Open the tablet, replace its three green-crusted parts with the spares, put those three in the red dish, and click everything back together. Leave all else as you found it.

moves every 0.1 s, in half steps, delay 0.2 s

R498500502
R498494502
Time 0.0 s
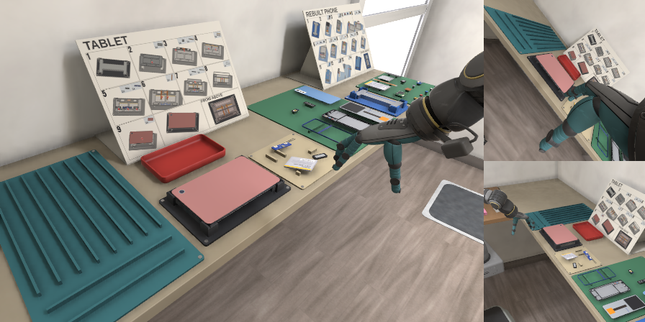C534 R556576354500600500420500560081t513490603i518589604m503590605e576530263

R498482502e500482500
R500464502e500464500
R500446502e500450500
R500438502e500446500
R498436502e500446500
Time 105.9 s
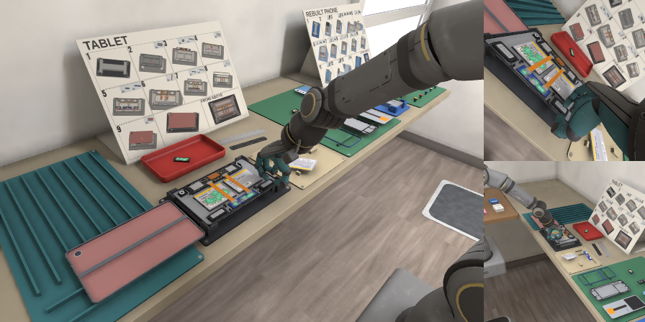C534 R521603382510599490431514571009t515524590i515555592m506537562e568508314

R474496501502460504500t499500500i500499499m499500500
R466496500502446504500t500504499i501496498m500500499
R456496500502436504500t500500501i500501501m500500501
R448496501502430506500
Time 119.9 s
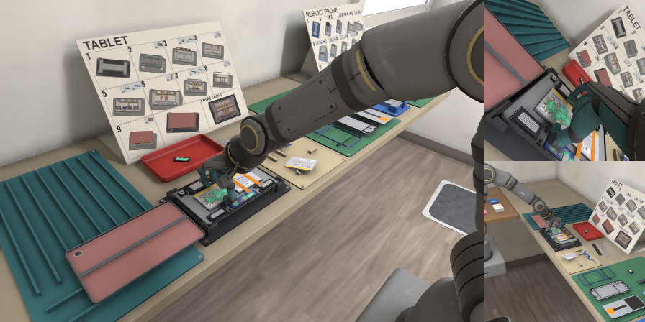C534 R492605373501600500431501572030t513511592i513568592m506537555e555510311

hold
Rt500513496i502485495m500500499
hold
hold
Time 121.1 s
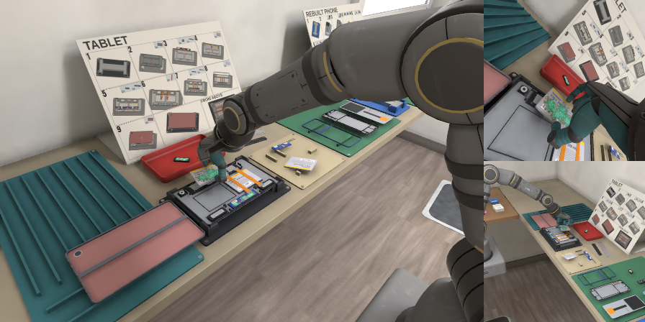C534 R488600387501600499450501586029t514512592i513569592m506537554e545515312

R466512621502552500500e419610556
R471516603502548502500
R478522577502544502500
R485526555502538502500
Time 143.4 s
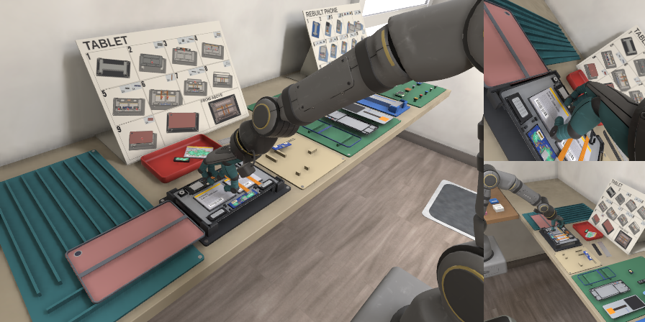C534 R493603376501600500412501547013t514522591i514558592m505536562e566511324

R510498537500420502500t500499498i501493498m500500499
R510500537500418502500t499500500i500499500m500500501
R508502532500420502500t500503501m500500501
R509502530500422500500t500501501i499501501
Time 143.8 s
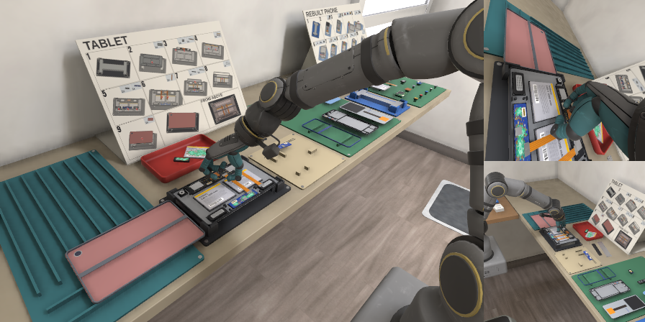C534 R494602382500600500400500504010t514522590i515553591m505536562e571517338

R509504526500428500500t501504498i501495498m500500499
R507504522500432498500t501501499i500500501m500501500
R505506518500438498500t500501500i500501500
R503506514500446498500i499503501
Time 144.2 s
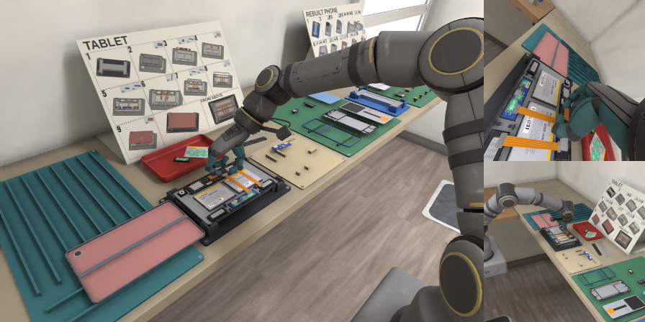C534 R496602387499600500411499455005t515526590i515550591m505536562e570530351

R504506510500464500500
hold
hold
R500500500500498500500
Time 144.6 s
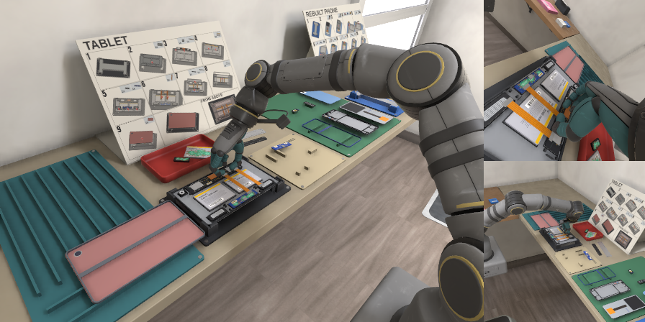C534 R496603390500600500426500433006t515526590i515553592m505537563e566536355

hold
hold
R500508498
R498518496498498500500
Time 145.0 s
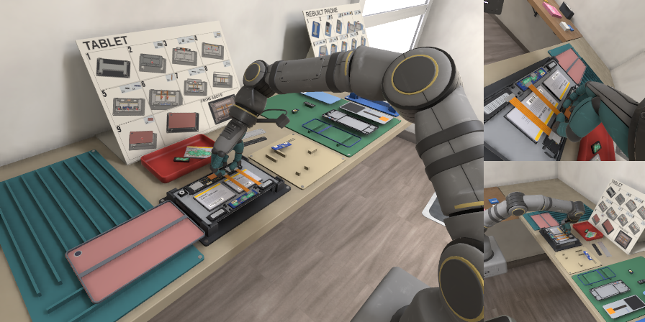C534 R496603390500600500428500431007t515526590i515553592m505537563e566537356

R500520496
R500516498
R500508500
hold
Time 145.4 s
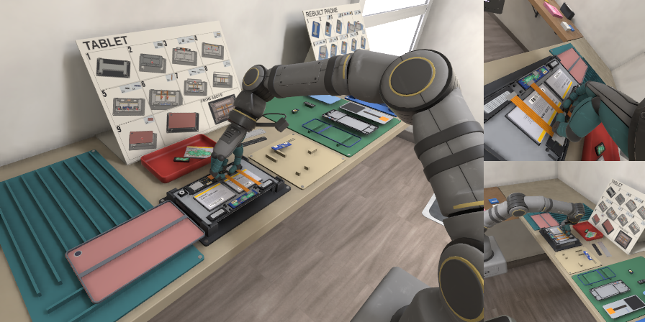C534 R496606389500600499429499430007t515526590i515553592m505537563e566538356

hold
R500500500
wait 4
R500502498
hold
hold
hold
Rt501505500i501495500
hold
Ri501495500
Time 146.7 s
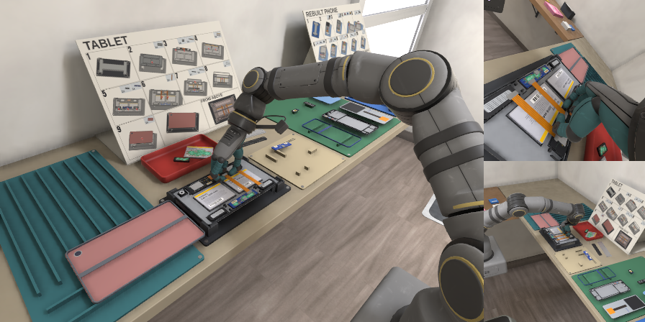C534 R496607389500600499429499430007t514526590i515553592m505537563e566539356

Rt500498500i500499499
Rt500500499i500497498m500500499
Rt500502499i500496498m500500497
hold
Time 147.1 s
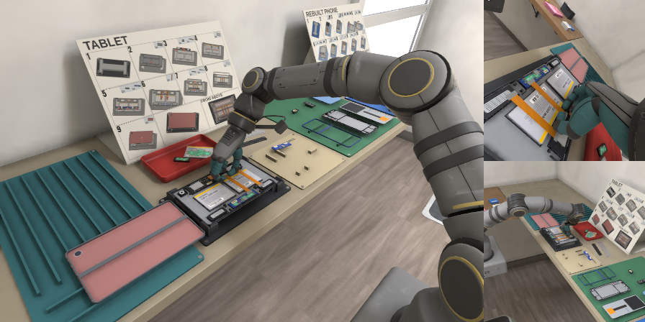C534 R496607389500600499429499430002t515529590i515550592m505537563e566539356

Ri501496498m500500497
Rt501503499i501496498m500500497
hold
Rm500500497
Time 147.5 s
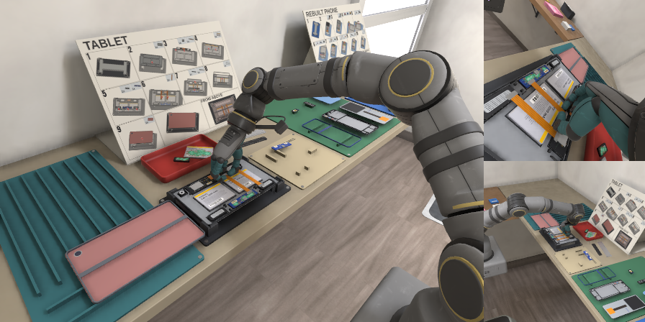C534 R496607389500600499429499430001t515529590i515548591m505537560e566539356

hold
R502498500
R502494500i500497499
R500490500
R500486500t500503499
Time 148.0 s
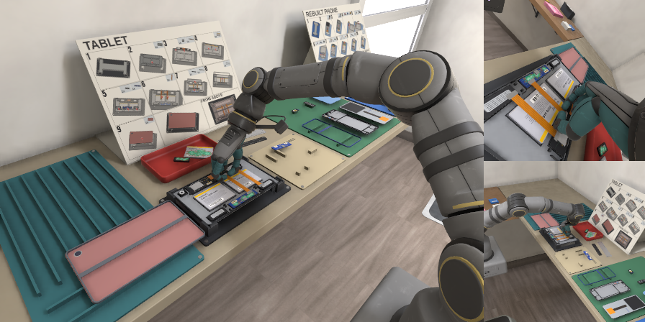C534 R496607389500600499429499430000t515530589i516547591m505537556e566539356

R500482500
R500480500
R500482500t500501500i500499500
hold
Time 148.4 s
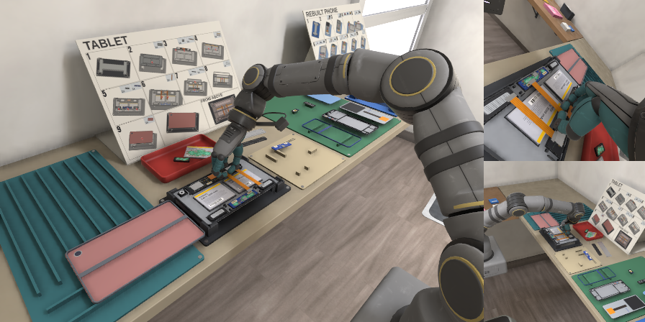C534 R496605389500600499429499430000t515530590i516547591m505537556e566538356

Ri500498500m500500501
Rt500502499
hold
hold
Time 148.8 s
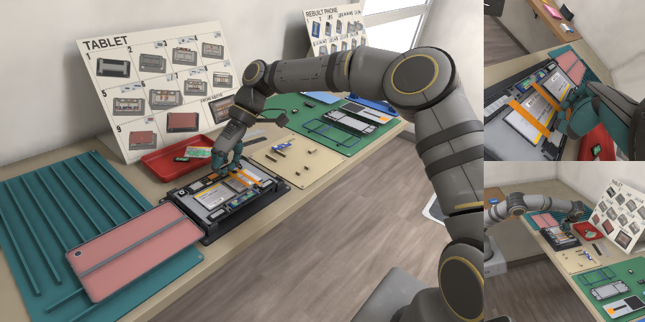C534 R496603389500600499429499430000t515530590i516547592m505537556e566537356

R490494492500500498500
R479486479
R462486464498500496500
R450490452
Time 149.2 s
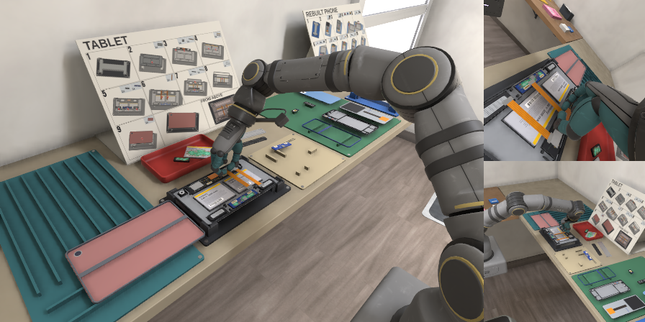C534 R495602388500600499429500430000t515531590i515547592m505537556e565537355

R444498447496500496500
R446504447
R456512458496500498500
R467518470498500498500
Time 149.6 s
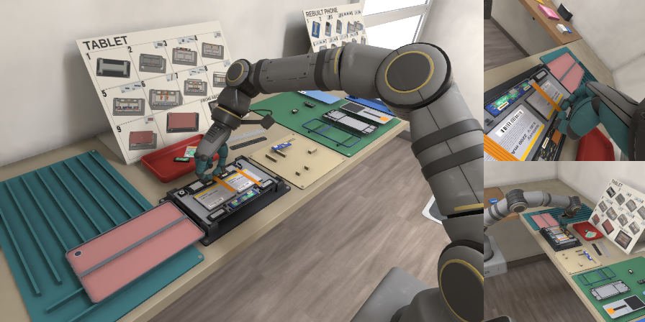C534 R487601380503600498429500430000t515531590i515547592m505537556e561536353

R483524483
R492526492
R498522498
R500516500
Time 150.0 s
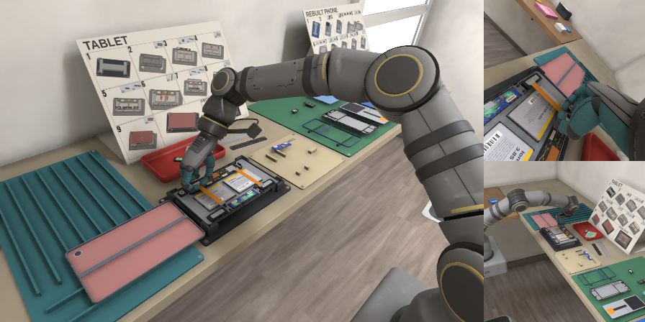C534 R482604376504600497429501430000t515531590i515547592m505537556e558536353

R500510500
Ri500497499
Rt500503499
Rt500504499i500497499m500500499
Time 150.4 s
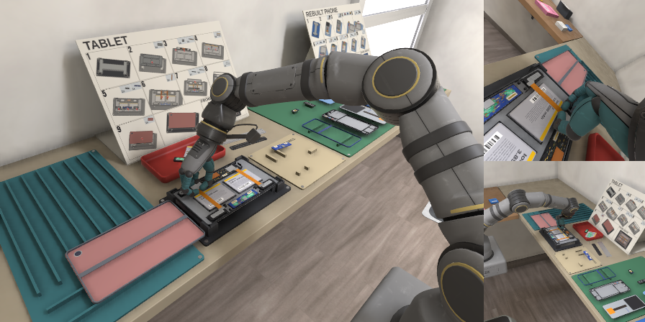C534 R482607375504600497429500430000t515530590i516546591m505537556e558537354

hold
Ri501497499
Rt500502499i500498499
Rt500499500i500499500m500500501
Ri500501500
Rt500498500i500502500
Rt500497500i500503500
Rt500496501i499504501
Rt500493501i499509501m500500502
Rt499493502i498510501m500500504
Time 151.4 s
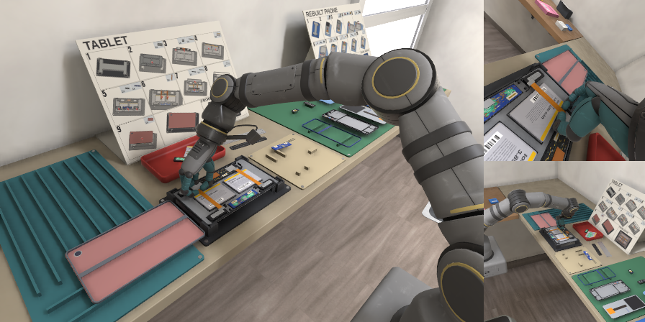C534 R482607376504600497429500430002t515528589i516548590m505537557e558538354

Rt499493502i498509501m500500502
Ri499506500m500500503
Rt500498501i500502500m500500503
Rt500501500i500497499m500500502
